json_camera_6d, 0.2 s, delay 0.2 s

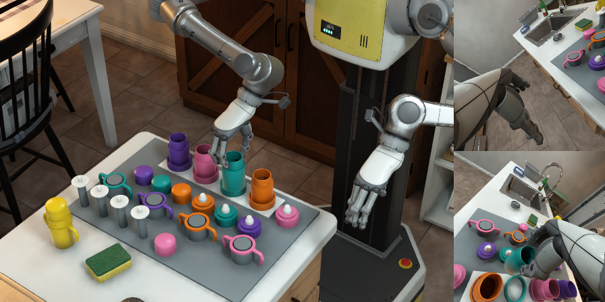R 15 17 1871, 3 79 61, -82 36 -43, 39, tips 14 22 134, 26 77 135, 6 77 135, -11 46 60. L 316 122 1713, 2 78 63, 63 -50 60, 104, tips 9 10 133, 25 -112 135, 7 -113 135, -11 -113 131. Base. Camera 1366, -3 -78 -63
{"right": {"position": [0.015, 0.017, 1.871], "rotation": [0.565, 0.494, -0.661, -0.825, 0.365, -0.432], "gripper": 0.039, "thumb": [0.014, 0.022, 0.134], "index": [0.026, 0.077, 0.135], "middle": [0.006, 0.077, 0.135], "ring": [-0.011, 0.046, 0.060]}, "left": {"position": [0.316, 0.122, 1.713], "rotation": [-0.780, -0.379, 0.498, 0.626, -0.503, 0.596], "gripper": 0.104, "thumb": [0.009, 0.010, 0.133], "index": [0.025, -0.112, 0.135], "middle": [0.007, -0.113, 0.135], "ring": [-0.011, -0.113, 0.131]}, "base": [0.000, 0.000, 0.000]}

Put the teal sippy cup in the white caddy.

{"right": {"position": [0.016, 0.009, 1.948], "rotation": [0.447, 0.554, -0.702, -0.894, 0.302, -0.331], "gripper": 0.024, "thumb": [0.015, 0.044, 0.129], "index": [0.024, 0.067, 0.133], "middle": [0.007, 0.065, 0.132], "ring": [-0.011, 0.046, 0.061]}, "left": {"position": [0.316, 0.122, 1.713], "rotation": [-0.780, -0.378, 0.499, 0.626, -0.503, 0.596], "gripper": 0.104, "thumb": [0.009, 0.010, 0.133], "index": [0.025, -0.112, 0.135], "middle": [0.007, -0.113, 0.135], "ring": [-0.011, -0.113, 0.131]}, "base": [0.000, 0.000, 0.000]}
